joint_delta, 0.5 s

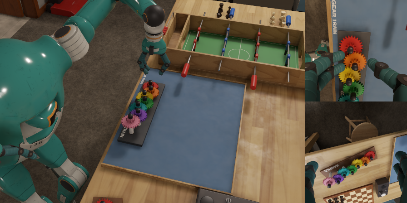R joints 125 110 -53 133 130 -91 -38, 333 -250 251, 16 23 -96, -17 96 20, 126, tips 0 -75 146, 12 74 147, -12 74 147. L joints 134 128 -94 133 -74 94 49, 318 416 123, 0 0 -100, 96 28 0, 38, tips 0 28 145, 12 -27 147, -12 -27 147. Torso joints 362. Base. Camera 855 -462 952, -38 61 -70, 85 53 0

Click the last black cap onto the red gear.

R499500500501499501500500 L553397616414604626569502t500501500i500499500m500499500 B500500500
